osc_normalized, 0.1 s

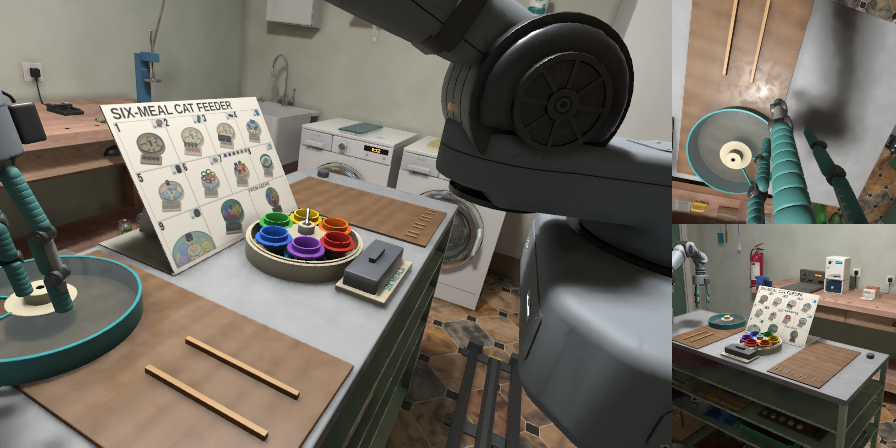R 598 224 147, -17 -10 -98, -83 55 9, 68. Base. Camera 208 408 409, 33 -86 -39, -90 -41 13

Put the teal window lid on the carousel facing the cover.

[0.123, -0.080, -0.032, 0.026, -0.057, -0.036, 0.10, 0.000, 0.000, 0.000]
